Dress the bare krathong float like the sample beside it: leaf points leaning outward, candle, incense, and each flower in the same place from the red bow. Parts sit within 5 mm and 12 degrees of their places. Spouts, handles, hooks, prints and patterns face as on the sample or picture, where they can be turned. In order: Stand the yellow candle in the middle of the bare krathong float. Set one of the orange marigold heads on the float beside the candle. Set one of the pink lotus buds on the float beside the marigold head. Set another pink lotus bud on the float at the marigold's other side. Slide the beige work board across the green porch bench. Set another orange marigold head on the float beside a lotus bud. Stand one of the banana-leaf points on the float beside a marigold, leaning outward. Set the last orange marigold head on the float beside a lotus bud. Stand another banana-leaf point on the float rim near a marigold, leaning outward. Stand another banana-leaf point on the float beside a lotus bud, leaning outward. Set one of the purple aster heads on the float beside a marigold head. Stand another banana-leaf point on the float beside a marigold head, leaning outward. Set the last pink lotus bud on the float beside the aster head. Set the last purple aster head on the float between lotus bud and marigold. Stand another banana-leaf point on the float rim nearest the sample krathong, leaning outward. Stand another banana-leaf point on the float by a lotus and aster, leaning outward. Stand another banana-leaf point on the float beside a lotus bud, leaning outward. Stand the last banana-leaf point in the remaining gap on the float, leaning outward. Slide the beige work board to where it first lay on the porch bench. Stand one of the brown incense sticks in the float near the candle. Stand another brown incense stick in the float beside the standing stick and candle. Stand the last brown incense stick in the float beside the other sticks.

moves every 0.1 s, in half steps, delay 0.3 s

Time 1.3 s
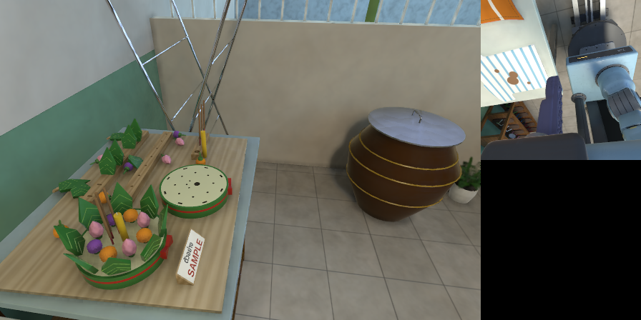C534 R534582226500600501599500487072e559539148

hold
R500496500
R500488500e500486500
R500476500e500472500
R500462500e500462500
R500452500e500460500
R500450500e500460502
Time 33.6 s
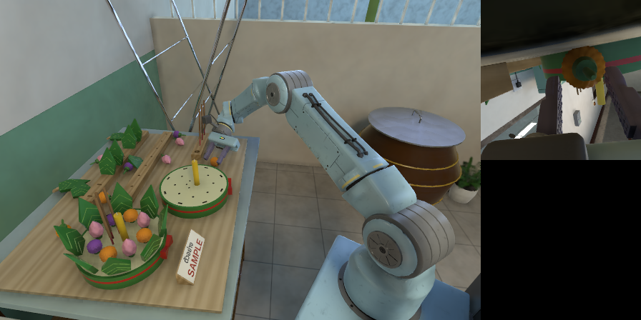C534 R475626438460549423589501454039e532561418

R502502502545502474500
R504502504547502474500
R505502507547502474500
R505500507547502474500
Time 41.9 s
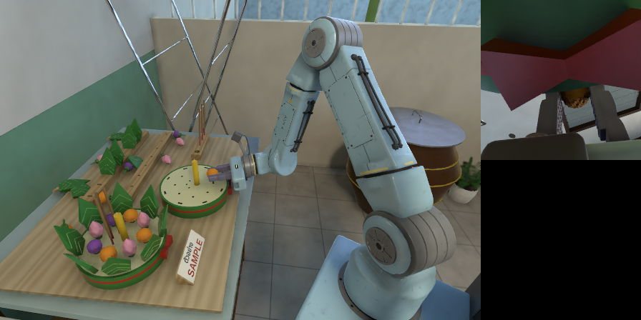C534 R480617406402514488513503401023e550531406

hold
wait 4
R500506504502500498512
R499506506
R499504506
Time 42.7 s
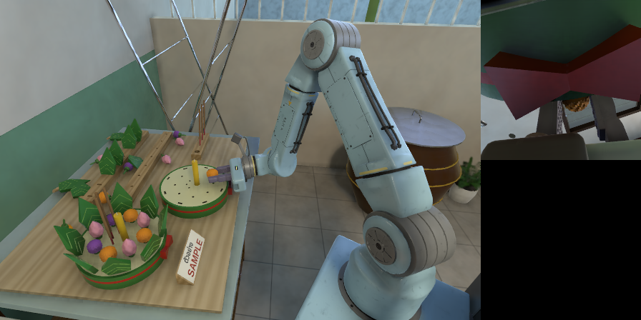C534 R480618406402514488513502401023e549531406

hold
hold
hold
hold
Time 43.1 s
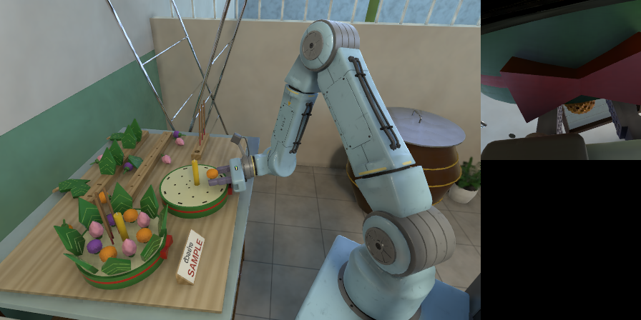C534 R480618407402515488513503401035e549532407

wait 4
R504498502
R522496506
R541492508
R540484506503498490500
R526476503508498481500
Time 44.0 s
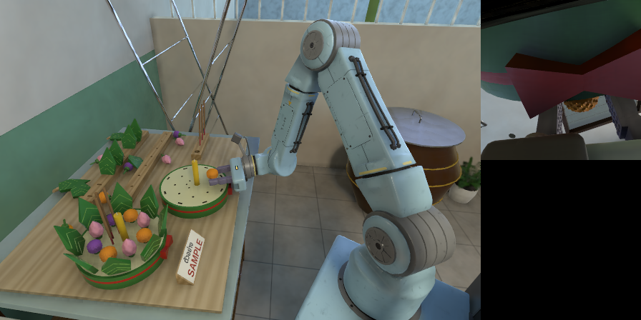C534 R481618407402515488513503401035e550532407

R512476497515496469500
R506480499520494458500
R502480496523492454500
R502480496523492454500
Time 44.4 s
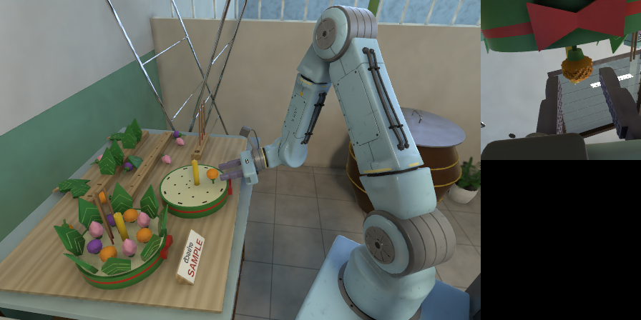C534 R488614409404525487515506401035e554525401

R500482496521490454500
R499480494519490454500
R497482494517490453500
R497484494516490457500
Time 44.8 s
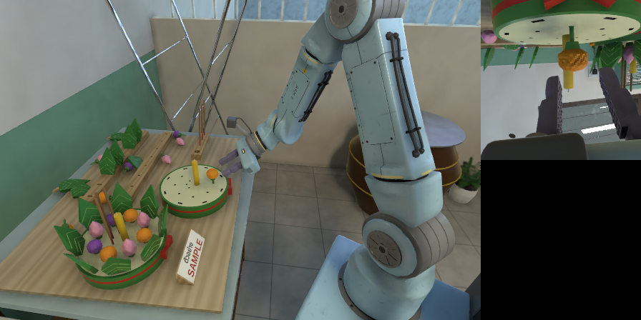C534 R489610408419558489524516404035e553511381

R495488493514488459500
R493490491512488461500
R491490491512488461500
R491494489512486459500
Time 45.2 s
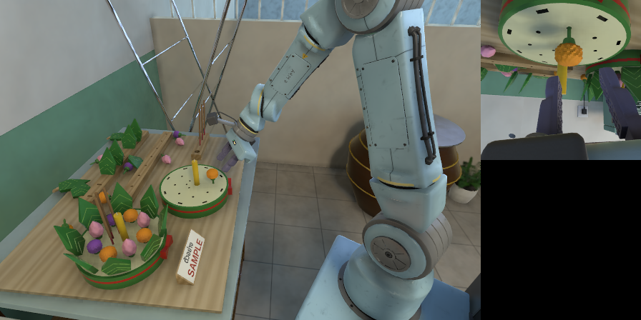C534 R488606407443582492538518409035e553505367

R491500491510486457500
R491508491510486455500
R495518491508486457500
R497526494505488468500
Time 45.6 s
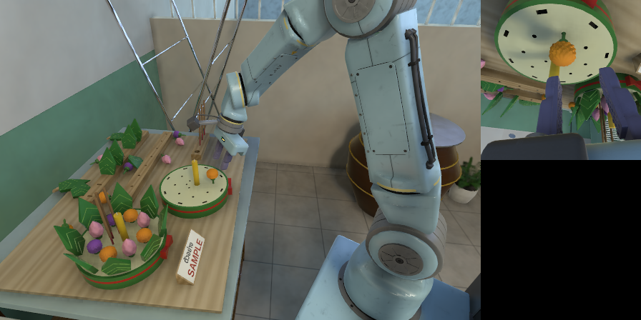C534 R486604405471595496552512415035e546505360

R498530498504492480500
R500518500
R500506500
R502500500
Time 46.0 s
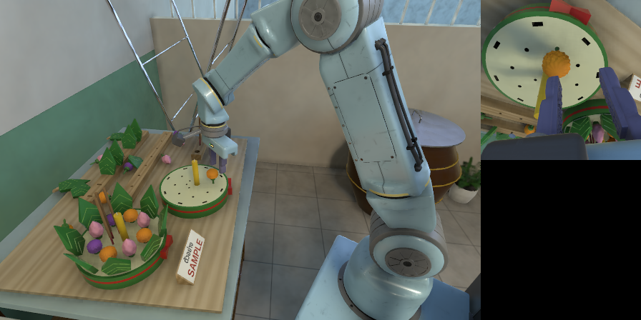C534 R485608403498600500562501421035e535509357

hold
R500502500
R498510498
R496518496
R498520498
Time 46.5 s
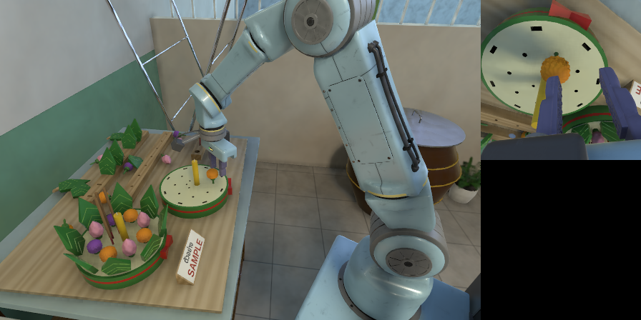C534 R485610403500600500562501422035e533510357

R500520500
R502526500
R502530500498502498500
R504532500
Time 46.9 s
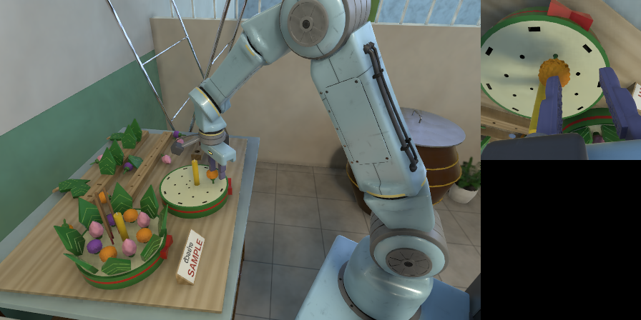C534 R484612403499600501562501422035e531511358

R502532500
hold
hold
hold
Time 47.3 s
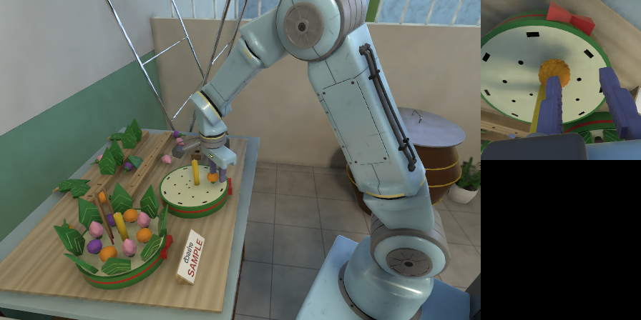C534 R485615403499600501561501421035e530512359

R500516500
hold
hold
hold
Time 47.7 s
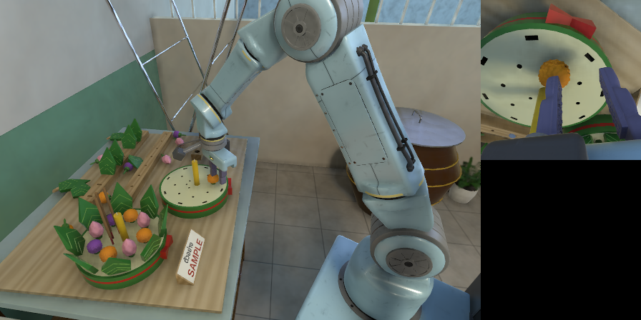C534 R485616403499600501561501421035e529513359

hold
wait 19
R500510500
R500488500
R498462502502502500500
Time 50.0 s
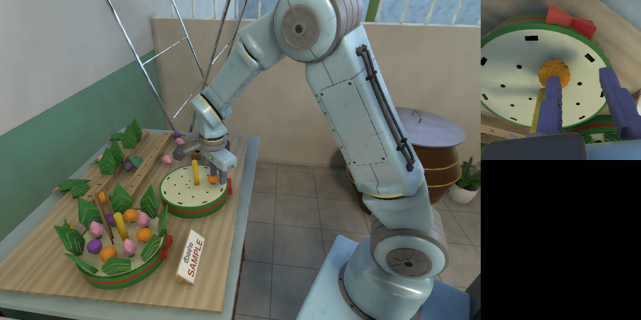C534 R485616403499600501562501421035e529513359

R493444507505514507500
R486442515511528511500
R473448528515538514500
R464452539516544518500
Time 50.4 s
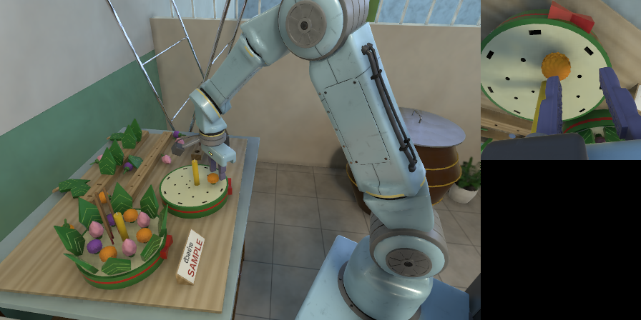C534 R484611403499600502560502420035e531511358

R457464548514546521500
R453476552514546523497
R447492553514546525497
R447502553511546527500
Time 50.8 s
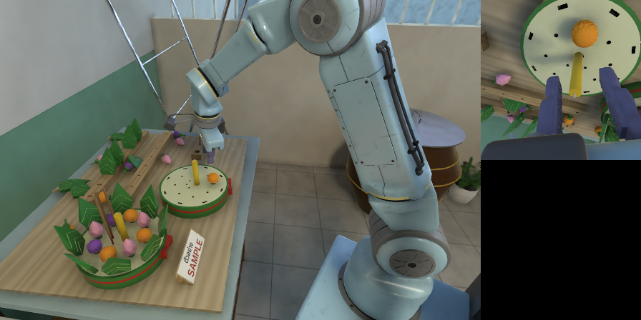C534 R478600410489598514533517407035e534509353

R449512553509544529500
R451522551509542531500
R453532548509542531500
R457540544507542533500
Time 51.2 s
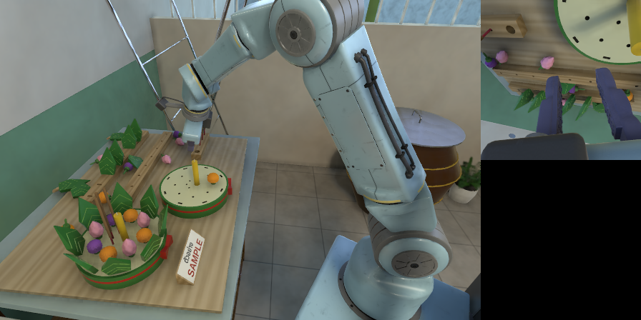C534 R467598422478593528494527404032e527512353

R460546540506540537500
R462550538504538537500
R466556535502538538500
R469558531502536538500
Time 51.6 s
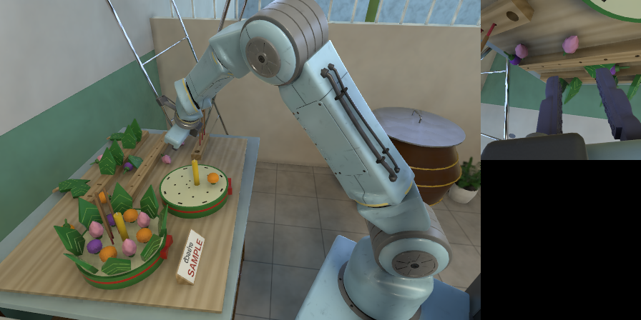C534 R457605432467585542458527413032e518519355

R475556526502532538500
R478552520501524532500
R482548520500516522500
R482540516499508512500e502530557
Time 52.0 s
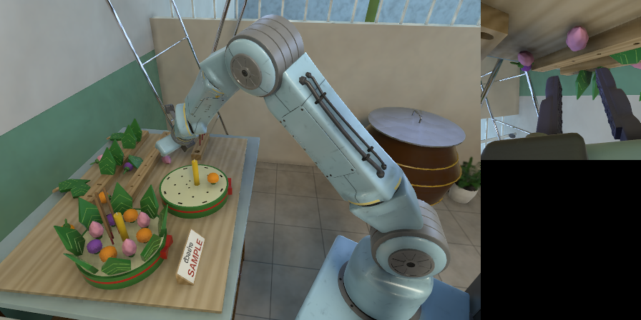C534 R449616439458573554430512429032e512527362

R491524509500502504500e505518535
hold
R498500498
hold
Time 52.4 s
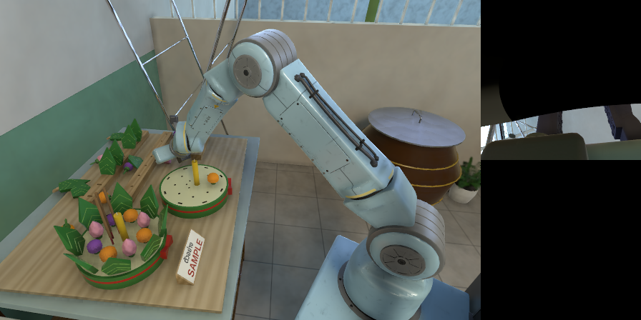C534 R445626443454567559422501438032e512533376

R498502502
R493512509
R486524517500502500500
R482528518
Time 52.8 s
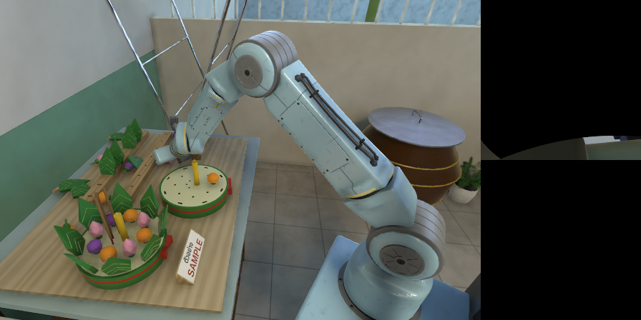C534 R445626443454567559422501437032e513533377

R484524517
R493514513
hold
hold
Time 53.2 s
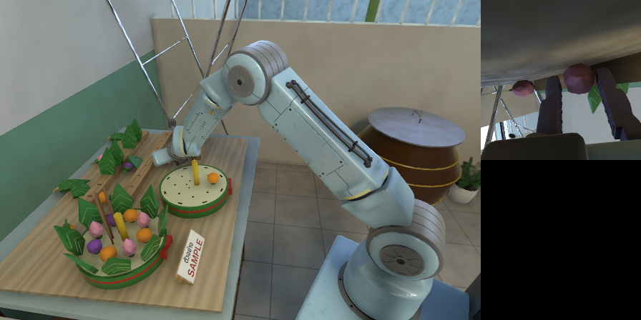C534 R442631446454567559422501438032e510538379

hold
R500500500500500500486
hold
hold
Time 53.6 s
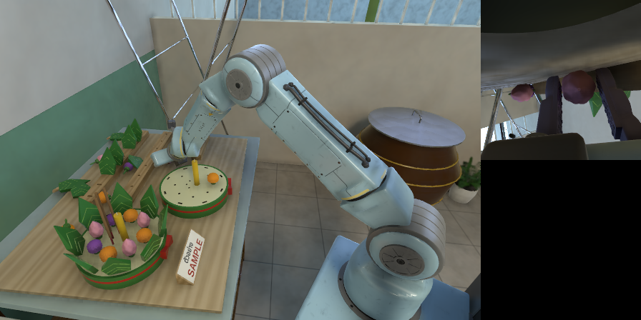C534 R442632448454567559422501438032e509540381

hold
hold
hold
hold
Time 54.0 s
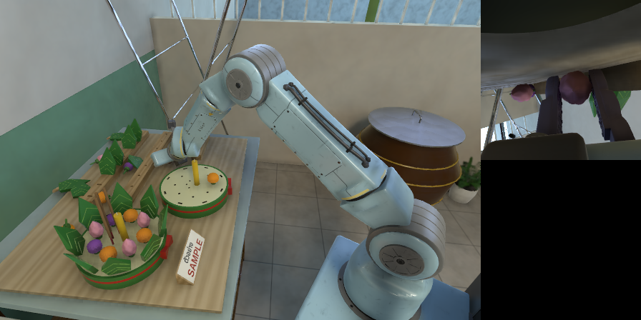C534 R442632448454567559422501438025e509540381

hold
R500500500500500500494
hold
hold
R500482500
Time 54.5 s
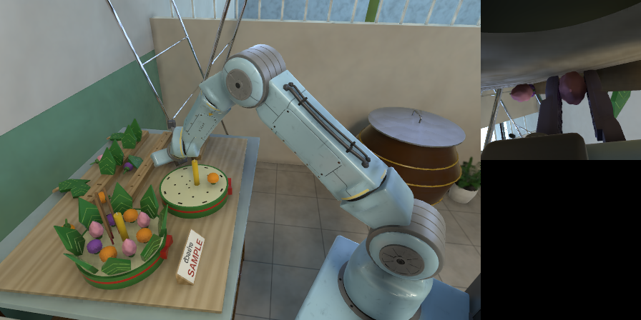C534 R442632448454567559422501438021e509540381

R500466500
R506466497492502495500
R511478493485502492506
R509480489483502492500
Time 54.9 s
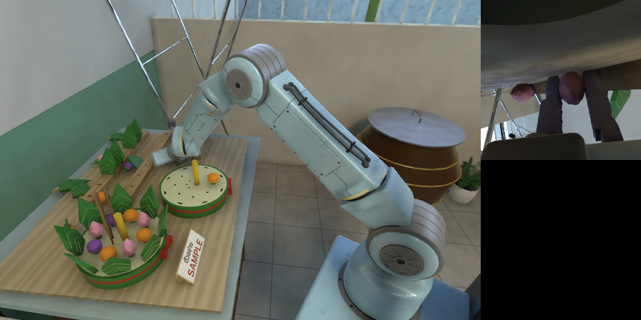C534 R442631448454567559422501438020e509539380

R515478487479502490500e459510428
R520478480473502487500e462512434
R525478474469502485500e478508456
R535482471464504482500
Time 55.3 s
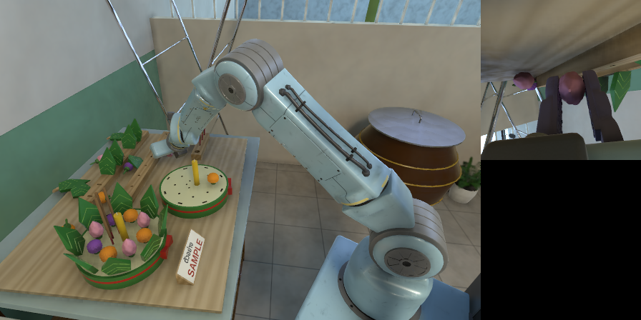C534 R443624446458573553421499439020e505537369

R544482464458506478500
R550482459452508475500
R552482459452508473500
R554484459452506473500
